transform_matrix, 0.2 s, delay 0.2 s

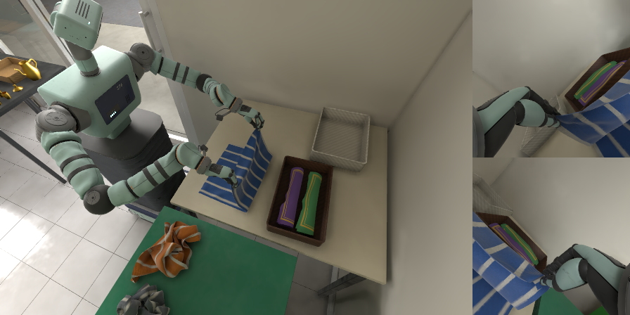R 687 -129 157, 42 0 -91, 91 -1 42, 0, tips 13 32 105, 18 43 106, 3 41 105. L 686 141 180, 42 -1 -91, -91 0 -42, 0, tips 10 -35 106, 19 -43 106, 4 -43 105. Base. Camera 889 -484 838, -28 54 -79, 92 38 -7
right matrix: 0.006 0.909 0.418 0.687 1.000 -0.007 0.002 -0.129 0.005 0.418 -0.909 0.157; gripper: 0.000; thumb: 0.013 0.032 0.105; index: 0.018 0.043 0.106; middle: 0.003 0.041 0.105
left matrix: -0.001 -0.908 0.419 0.686 -1.000 -0.002 -0.005 0.141 0.006 -0.419 -0.908 0.180; gripper: 0.000; thumb: 0.010 -0.035 0.106; index: 0.019 -0.043 0.106; middle: 0.004 -0.043 0.105
base: 0.000 0.000 0.000

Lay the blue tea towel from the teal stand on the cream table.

right matrix: 0.006 0.920 0.391 0.641 1.000 -0.005 -0.002 -0.128 0.000 0.391 -0.920 0.125; thumb: 0.019 0.072 0.080; index: 0.014 0.015 0.089; middle: 0.005 0.028 0.097
left matrix: -0.001 -0.913 0.409 0.639 -1.000 0.000 -0.001 0.142 0.001 -0.409 -0.913 0.145; thumb: 0.016 -0.062 0.094; index: 0.016 -0.026 0.099; middle: 0.004 -0.036 0.102
base: 0.000 0.000 0.001
